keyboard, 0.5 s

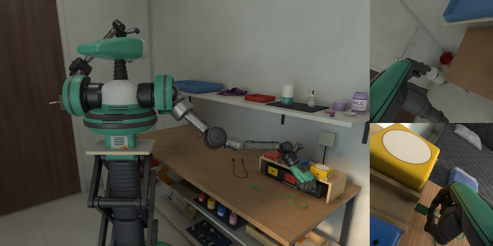R 554 597 992, 11 99 11, 56 3 -83, 0, tips 17 37 107, 19 52 109, 7 45 64, -10 43 57, -22 42 52. L -364 10 1590, 0 100 0, -2 0 -100, 96, tips 15 12 123, 21 -106 124, 4 -106 125, -13 -107 122, -28 -104 102. Base. Camera 636, 0 26 97, 100 1 0

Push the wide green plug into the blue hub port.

R> index 0 1 0 middle 0 -1 3 ring 0 -1 1 little 0 -1 3
